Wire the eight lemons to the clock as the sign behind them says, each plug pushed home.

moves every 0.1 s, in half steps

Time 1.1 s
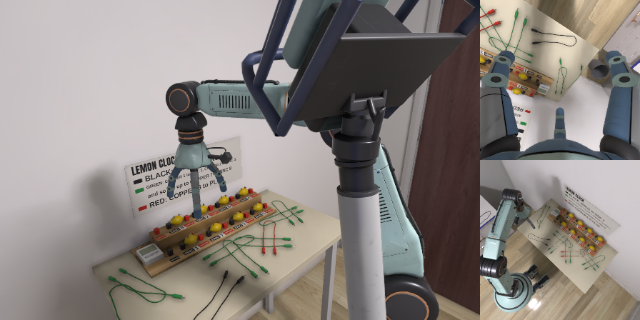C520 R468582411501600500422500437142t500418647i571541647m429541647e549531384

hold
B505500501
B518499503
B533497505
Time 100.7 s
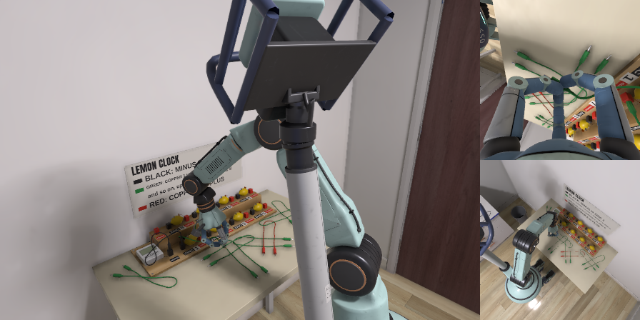C520 R478652453527596492450521584002t500496625i511502633m489503633e521540420

R537560439435502493500
R531562452445504494500
R526562463455506495500
R519552476473504497500
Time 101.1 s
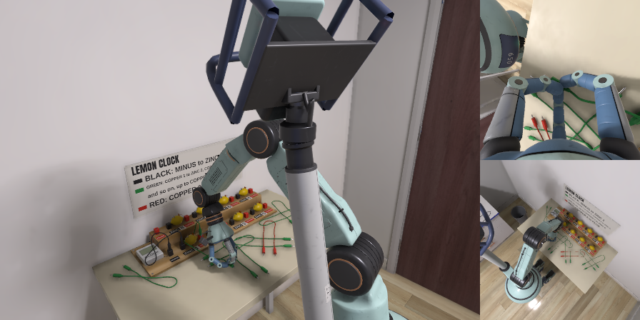C520 R484665442530585457454552571002t500496625i511502633m489503633e515549431

R512538484490502499500
R507520491
R504508496
hold
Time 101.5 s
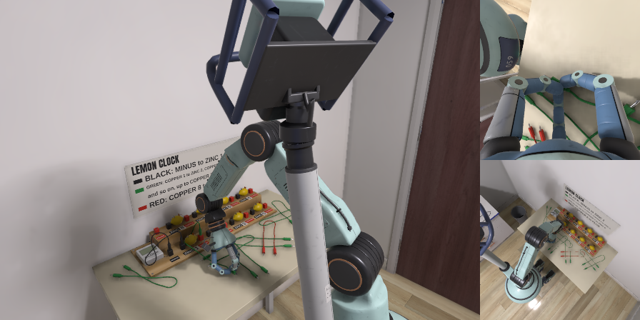C520 R485669440530584455454554570002t500496625i511502633m489503633e513552433

hold
hold
R500510500
R500518500
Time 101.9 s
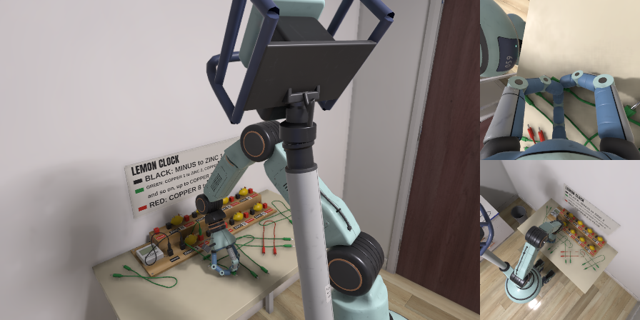C520 R485669440530584455454554571002t500496625i511502633m489503633e512552433

R500520500
R500518500
hold
hold
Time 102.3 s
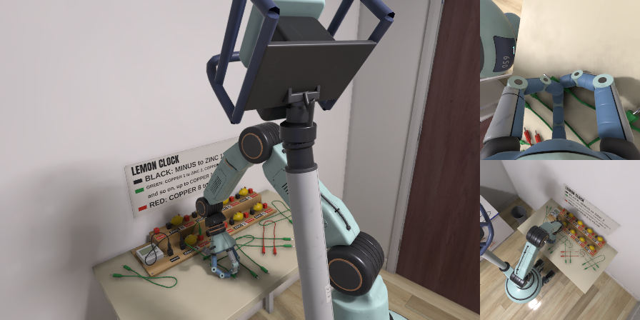C520 R485672440530584455454554571002t500496624i511502633m489502633e511554434

hold
hold
Rt500498504i487496491m513496491
Rt500492506i495501495m505501495
Rt500485508i505506499m495506499
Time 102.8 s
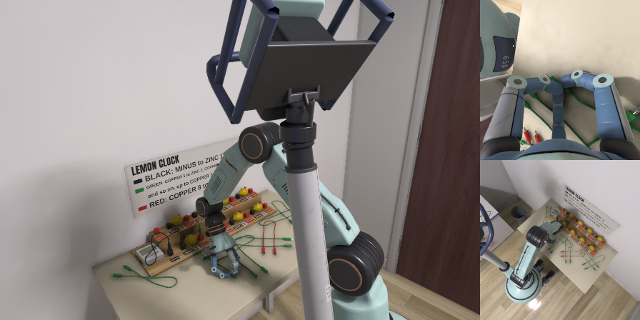C520 R485672440530584455454554571002t500495624i511501633m489502633e511554434

Rt500483509i509508500m491508500
Rt500484507i509509500m491509500
R500504502t500489504i509509502m491509502
Rt500497500i507509502m493509502
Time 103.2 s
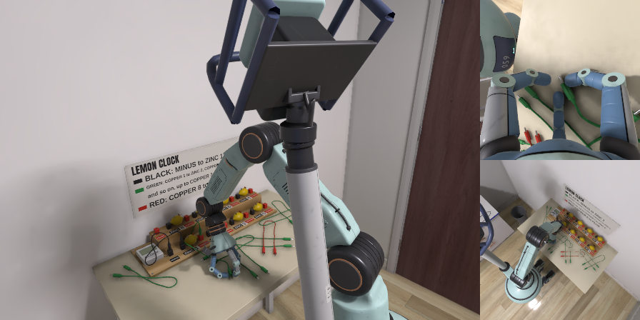C520 R486672440530584455454554571027t500475634i519507631m482508631e511554434

Rt500501499i505509502m494509503
Rt500503499i504509502
Rm496508503
Ri502508503
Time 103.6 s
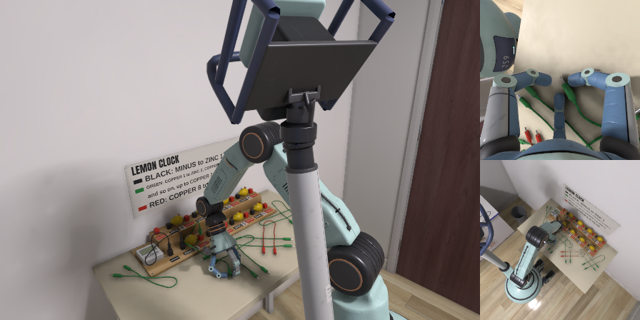C520 R486672440529585456454553571029t500477633i521510631m480510631e512553434

Ri502508504m497508504
Ri501508504
R496508504498510500500i501508504
R493506511498528500500i501508504m498508504
R492504515498542498500i501508504m498508504
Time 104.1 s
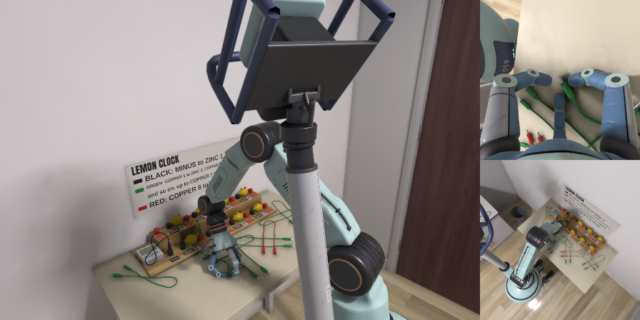C520 R485672441525585453460553574030t500478633i520511632m480511632e513553435

R492504515500546498500m499507505
R493506511500536500500
R497510506498518500500
R498514502i501506503
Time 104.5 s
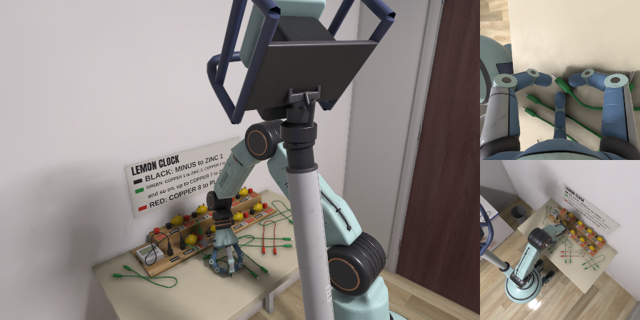C520 R483671443513584448480554582029t500478633i520512633m481511633e515553437

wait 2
Rm499508503
hold
Rt500505500i496500501m505500501
Ri496498500m505499500
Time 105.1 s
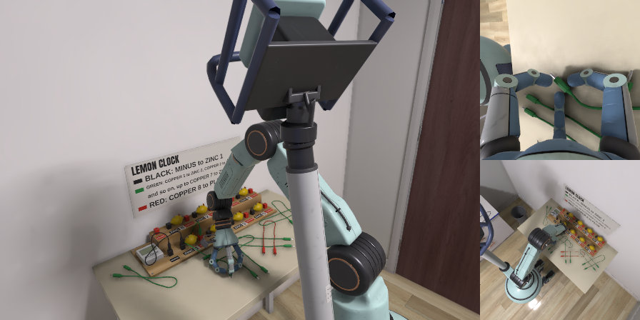C520 R483672443513584448480554582024t500480633i518510632m482509633e515553437

Rt500505500i495498500m505498500
Rt500504500i496499501m505499501
Rt500504500i496500501m505500501
Rt500499500i495500501m505500501
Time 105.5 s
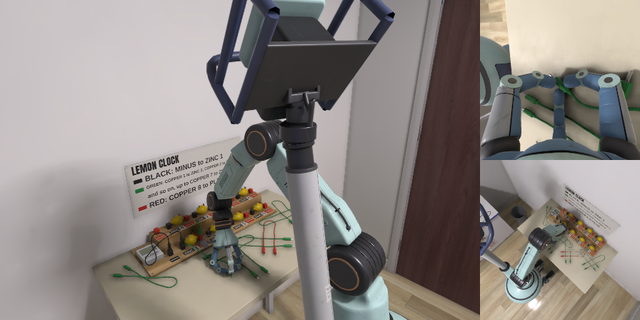C520 R483672443513584448480554582014t500485633i514506632m487506633e515553437

R500508498t500498500i495499500m505499500
Ri495499500m505499500
Rt500502499i497500498m503500498
Rt500505498i495499497m506499496
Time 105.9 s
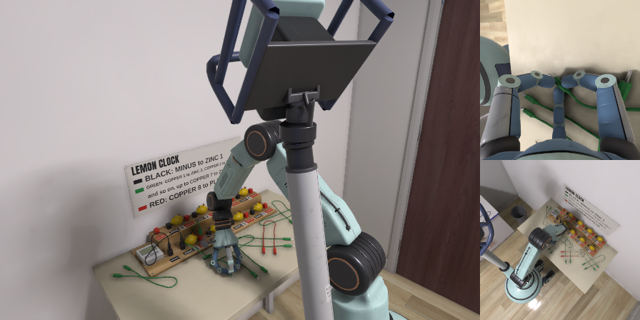C520 R483672443513584448480554582011t500483632i512504632m489504633e515553437

Ri494499496
Rm506499496
Ri493499495m507499495
Rt500502500i492498495m508498495
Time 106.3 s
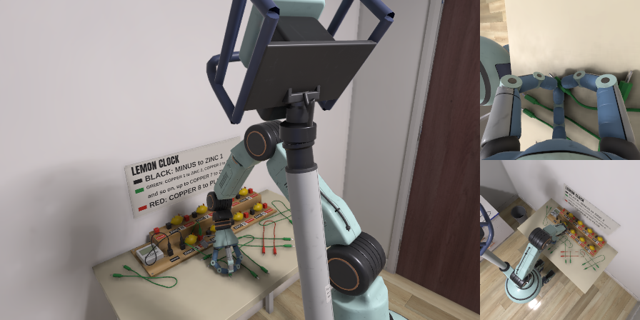C520 R483672443513584448480554582009t500486630i512504632m489504632e515553437

Ri491498494m509498494
R500496498
R500480500t500503499i490497493m510498493
R497458506502500504500t500503499i489497493m511497493
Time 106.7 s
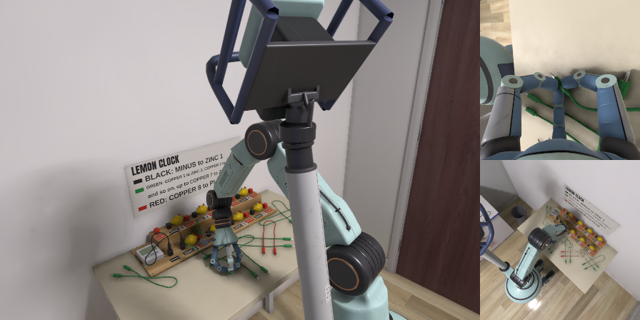C520 R483669443513584448480554582008t500488630i512505632m489504632e516552437

R493440513506500513500t500503499i488496492m512497492
R489428525509500529500i487496491m513497491
R483420544517498544500i486496490m514496490
R475418561525494556500
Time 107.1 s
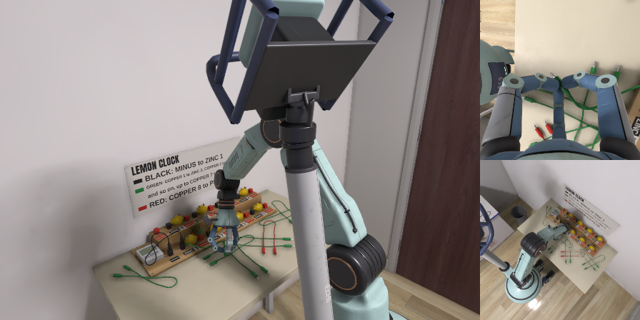C520 R479653451491590457467538586007t500489629i512505632m489503632e526542430

R468424572531490561500
R463428579539486560500m514497490
R461430581545484557500m515497489
R461436583552480552500
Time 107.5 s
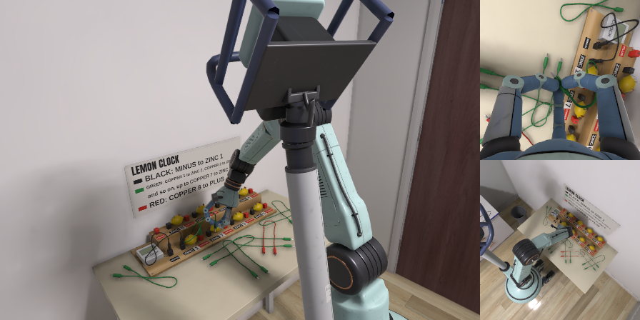C520 R470638469454587480449493586007t500489629i512505632m489503632e537535422

R460444585558480546500
R456452592563480537500t500501501m515498489
R453464596564482529500m516498489
R449476599563484521500i486496490
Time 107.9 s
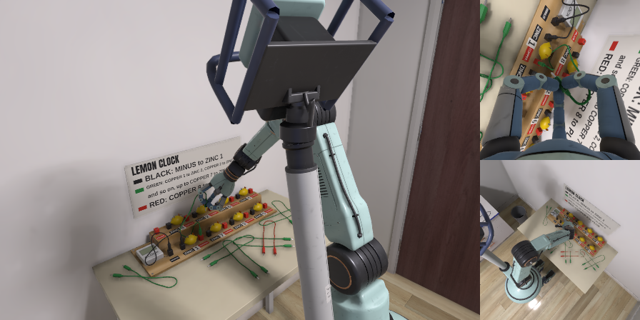C520 R460628489434575509446445563007t500490629i512505632m489504632e539534421

R449486599560488513500
R447500597555490506500t500500501m516498489
R446524591546490499500i486497489
R454546570534492494500i485497489
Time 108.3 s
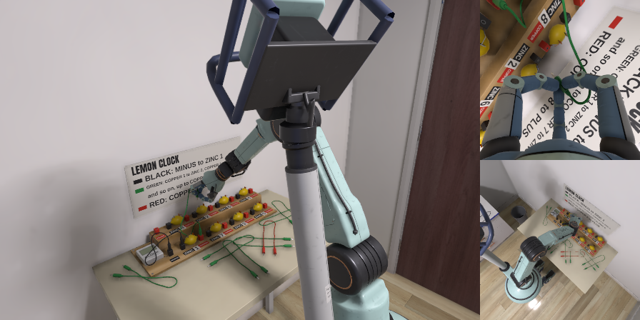C520 R448630510431566529443425534007t500490630i512505632m489504632e533539430

R467564542521494493500
R478566519511496493500m516499488
R485556508t500499502
R492538503
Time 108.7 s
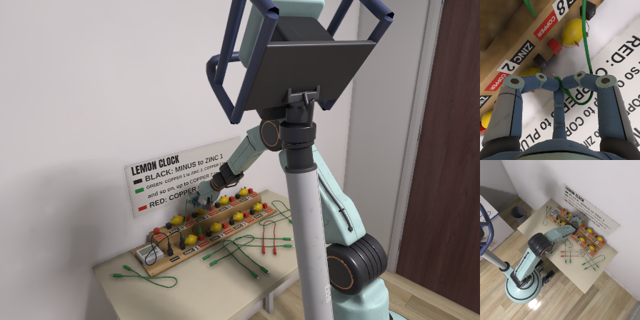C520 R444642515433566532439425527008t500489630i512505632m489504632e526547438

R498518500t500505497i486493491m514494490
Rt500506496
hold
hold
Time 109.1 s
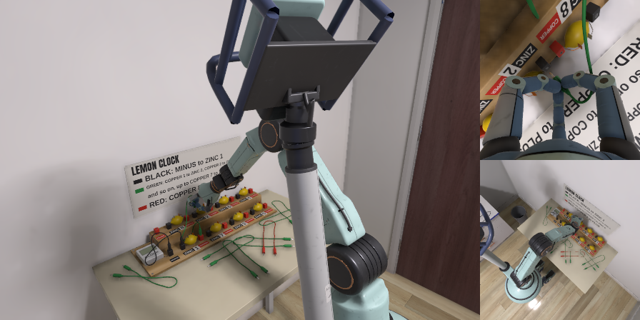C520 R444643515432566532439425527005t500492627i511504633m489503633e525548439

Rt500503500i486494489m515495489
Rt500502501
hold
hold
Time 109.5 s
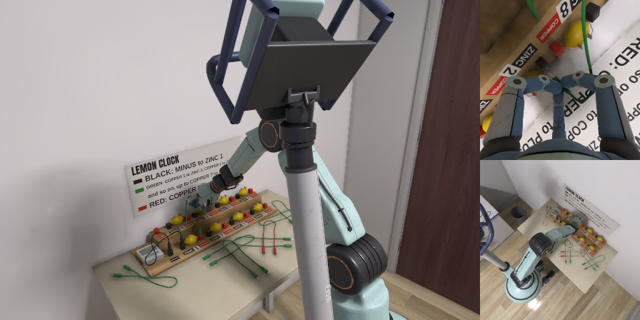C520 R444643515432566532439425527004t500494626i511504633m489503633e525548439

hold
hold
hold
R498506500503498506500
R496510500505498511500
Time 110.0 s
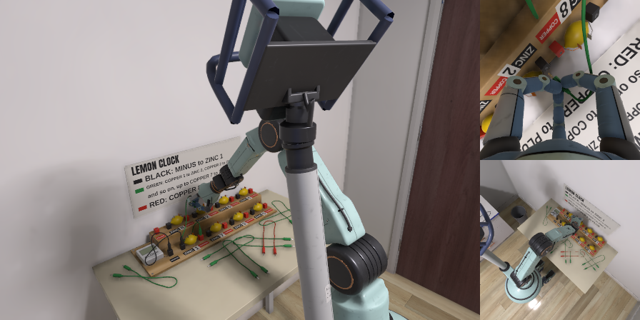C520 R444644515431565532440424526004t500494626i511504633m489503633e525548439

R496514502508500515500
R498512502508500515500
R498512504
R497510506
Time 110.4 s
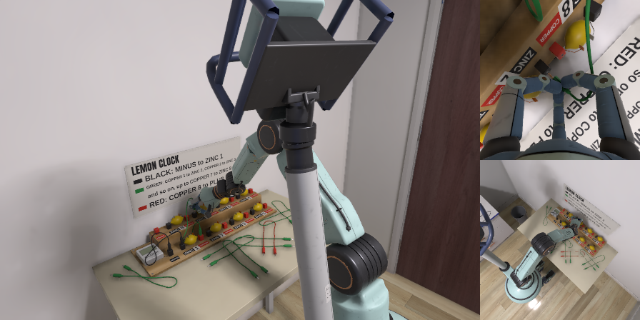C520 R443646515426557535448418522004t500494626i511504633m489503633e524550441

R497510506
R497510506
R498510502
R500512498
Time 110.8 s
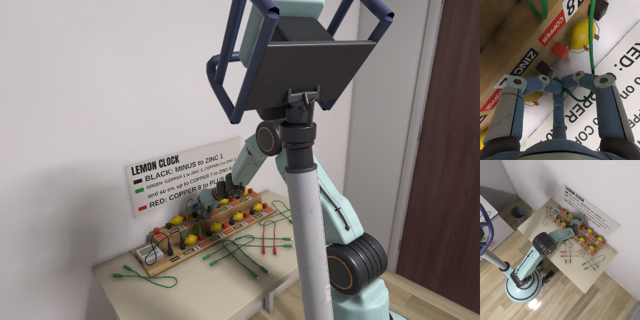C520 R442648517425557535448418522003t500494626i511504633m489503633e523552443

hold
R500506500500502500500
hold
R500502500500500500500
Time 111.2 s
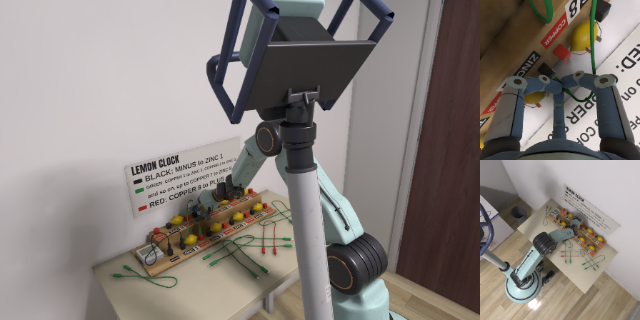C520 R443649516426557536448418522003t500495626i512504633m489503633e523552443

hold
hold
R500502500
R500510498500500502500t500505499i480492484m520491483
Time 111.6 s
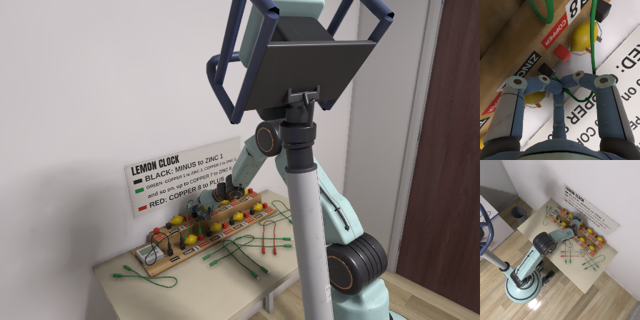C520 R443649516425556536448417522003t500495626i512504633m489503633e523552443

R502518498502500504500i479491483m521491482
R502524500t500505498i479490482
R502530500t500504499
R500532500
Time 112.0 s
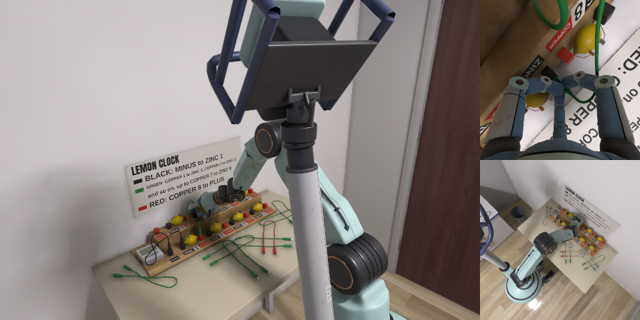C520 R443651516424554536450416521002t500497625i511505633m490505634e522554445

R500532500
R500532498i479488481m522488481
hold
R500528500t500501501
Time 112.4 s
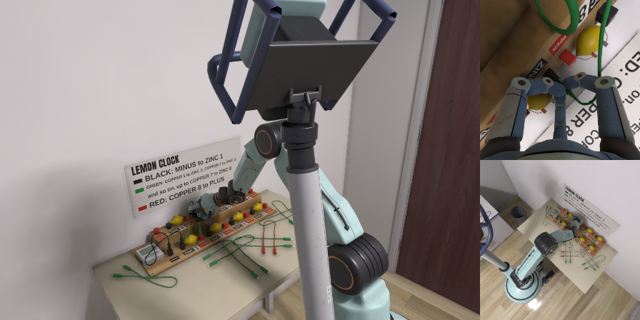C520 R443652516424553537451415520001t500500624i510507633m490507634e522555445

Ri479487482
hold
R502528498
R504528498
R502528496
R495528494
R494528499
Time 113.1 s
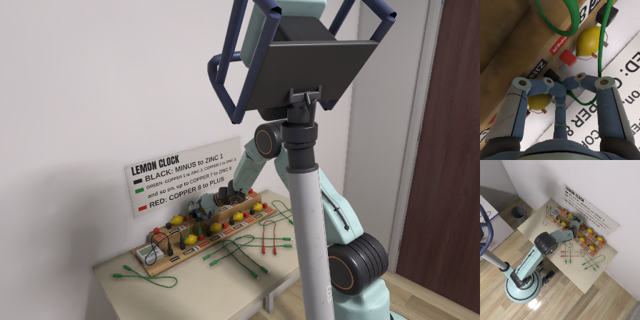C520 R443652516424553537451415521002t500501624i510508633m489507634e522555445

R494526505
R499526506
R503528506
R503528506
hold
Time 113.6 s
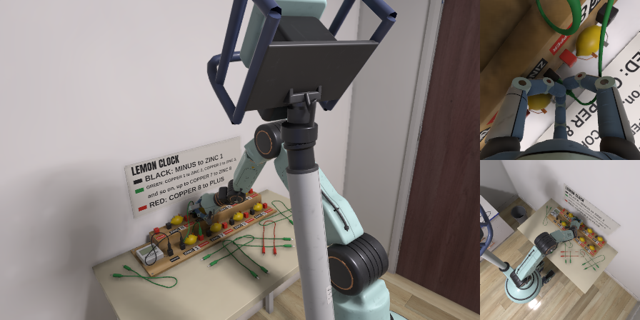C520 R443652516424553536451415520002t500501623i511508633m490507634e522555445

hold
R500516504t500500501i488492492m512492492
R500506502t500499500i499500500m501500500
R500496500t500498500i501501500m498501500
R498488500498500498500t500496501i503502500m497503500
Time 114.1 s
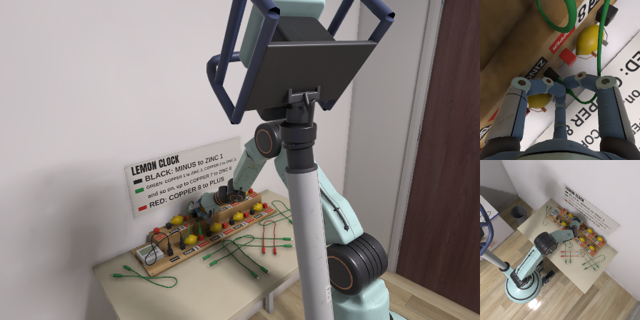C520 R443652516425555536450416521002t500500624i512508634m489507634e523554444

R496490500t500487504i508505499m492505499
R498494500t500484507i510507499m490506499
Rt500485506i507504499m493503499
Rt500490504i502500499m498501499
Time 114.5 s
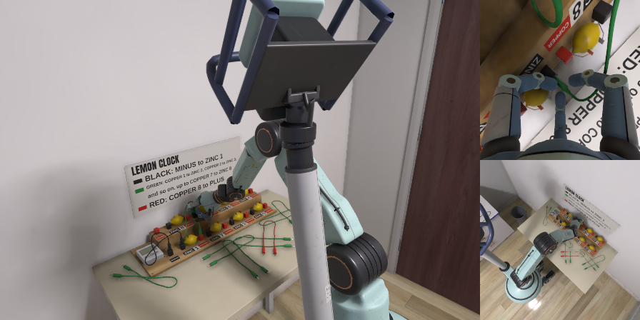C520 R443650516425555536449417522023t500486629i519512633m481512633e523553444

Rt500494502i499499500
R504498498m501499500
R515486492t500498501i499499500
R529472487
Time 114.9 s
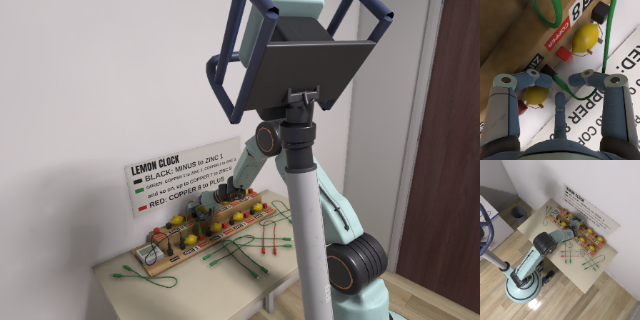C520 R444649516425555536449417522028t500478632i519511633m481511632e524552443

R544460479
R557454471498500500500
R572454463492500503500
R588456458485500506500
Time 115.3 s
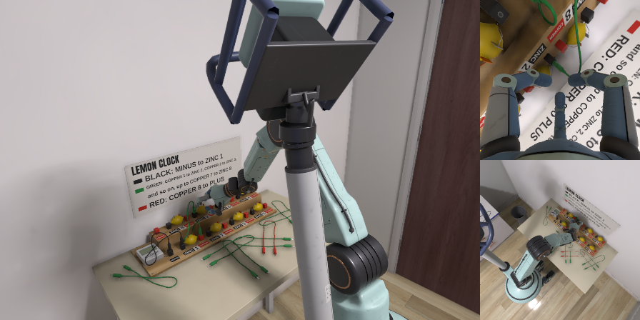C520 R456640510424555535450417524028t500478632i519511632m481511633e532542435

R597466451476500505500
R601476448470500503500
R601484448464500502500
R603486450460498501500
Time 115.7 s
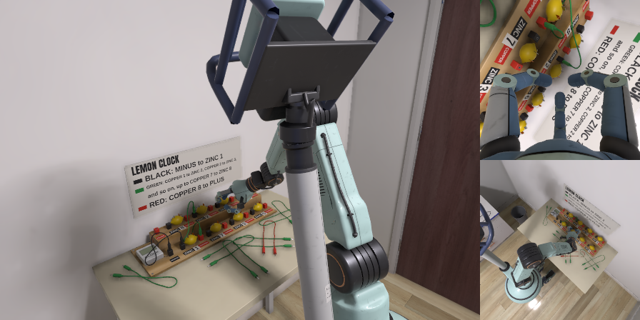C520 R478634498422559524453422541028t500478632i519511632m481511633e543534426

R604492462455500497500
R608502477451500492500
R607516504446498484500
R604532530443498476500
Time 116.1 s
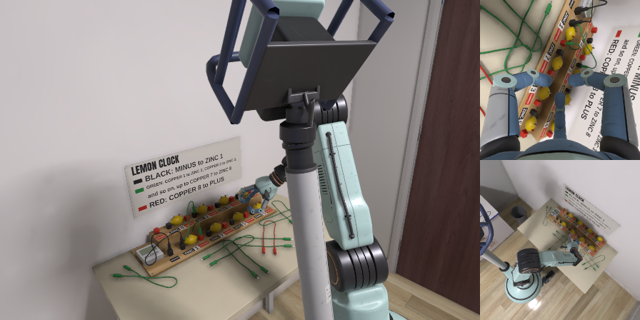C520 R501634492426567501449443565028t500478632i519511632m481511633e549534427

R595544551444496466500
R590548562447492458500
R588550566452494449500
R584552567459496442500
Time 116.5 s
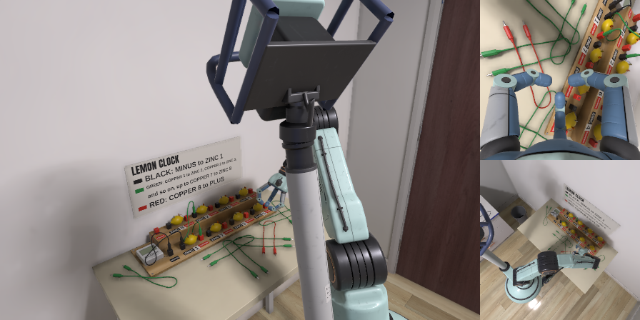C520 R518642502445579473438482576028t500478632i519511632m481511633e551547449

R582552565464500436500
R582552563472504431500
R580550561480510432500
R579550559486514435500
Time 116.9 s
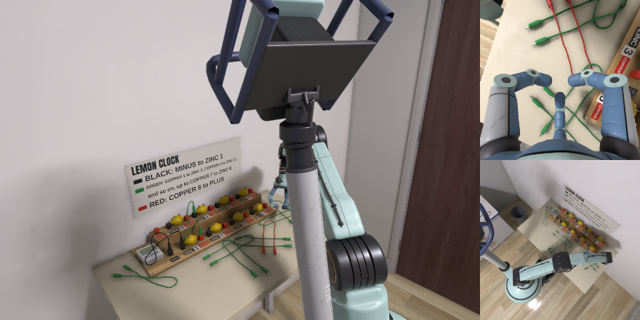C520 R540654517489587452445535576028t500478632i519511632m481511633e550567467

R573546554494514444500
R562540547497512454500
R551532538500512464500
R539526528503510475500
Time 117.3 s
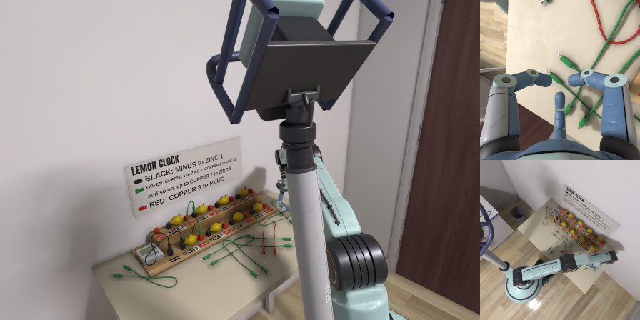C520 R554662527513584448468553579028t500478632i519511632m481511633e551585476

R522514516503504488500
R507506505
hold
hold
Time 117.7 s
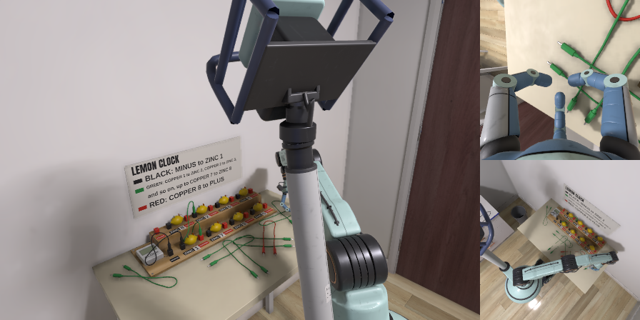C520 R557664529517584449473554580028t500478632i519511632m481511633e551588477

R507506487500498498500
R513512472
R514520466500496500500
R514526468500496500500
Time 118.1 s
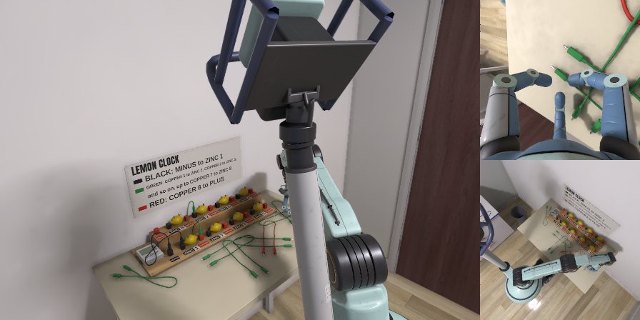C520 R559666525518584449472554579028t500478632i519511632m481511633e551583475

R510528479
R505526487
R499520494
R496516496
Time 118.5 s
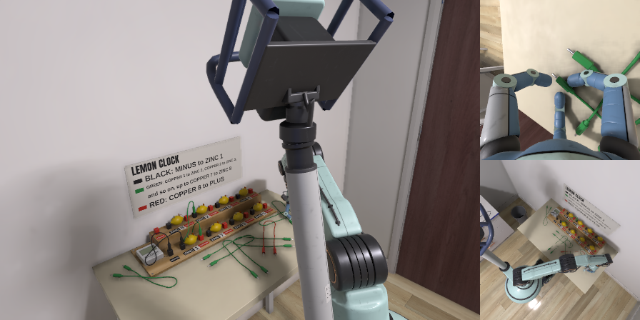C520 R561671521519584449471554579028t500478632i519510632m481511632e551581475

R496512498
Ri501502502
Ri502503502m501503501
Ri502504503m501504502
Rt500505500i497501502m505501501
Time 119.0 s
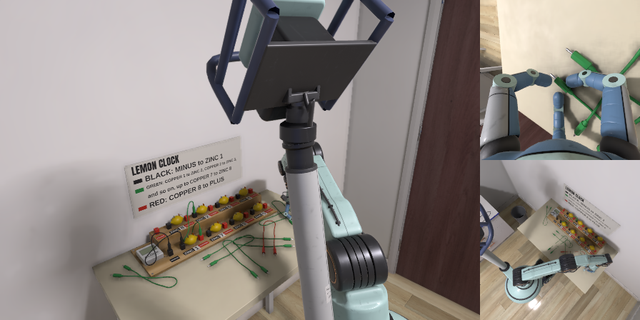C520 R560672521518585450471553579026t500478632i518509631m480508632e551581474

Ri497500502
R498510496498498498500t500505500i497500501m505500501
Rt500504500i496499501m504500501
Rt500504501i496500501m505500501
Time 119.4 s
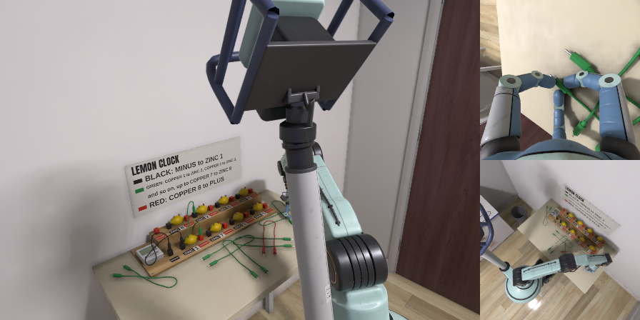C520 R560672521519585450471553579017t500484632i515506632m485507632e551581474

R502508498t500504500i496500501m505500500
Rt500498500i496499500m505499500
Rt500498500i495499500m502500500
Rt500502499i497500498m503499498
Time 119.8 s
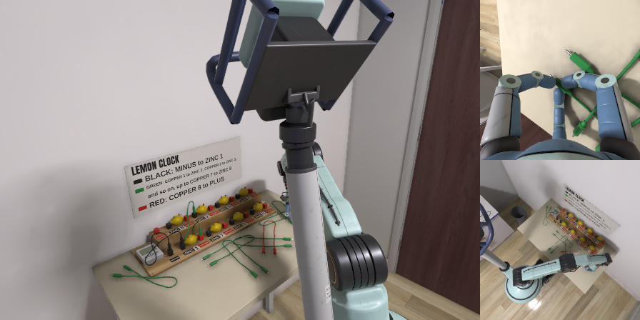C520 R560672521519584450471554579012t500484632i512504633m488505633e551581474

R502508498t500504498i495500497m505499497
Rt500505498i495500496
Rt500503499i495500497
Rt500501501i494499497m506499497
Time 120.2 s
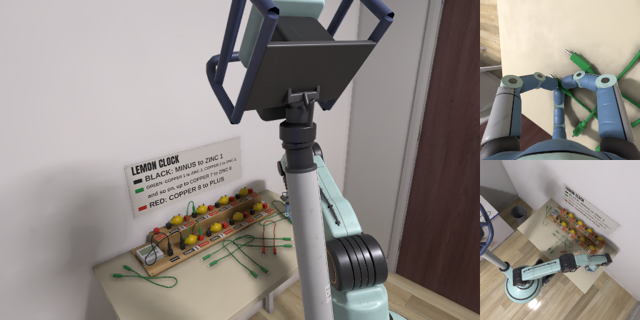C520 R560672521519584450471554579009t500487630i512504632m489505632e551581475

Rt500501501i493499496m507499496
Ri492498496m507498496
Rt500502501i491498495m508498495
Rt500502500i490498494m509498494
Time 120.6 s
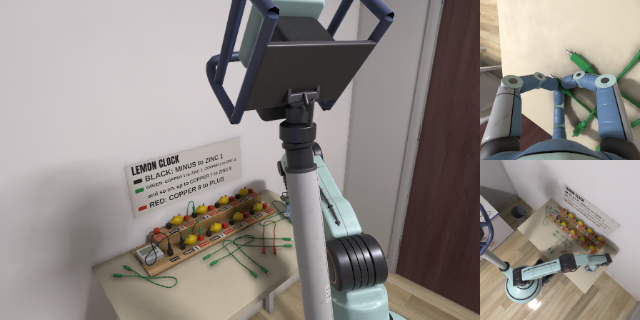C520 R560672521519584450471554579009t500488630i512504632m489505632e551581475

hold
Rt500502500i489497492m511497493
hold
R502498498t500502501i488497491m513497491
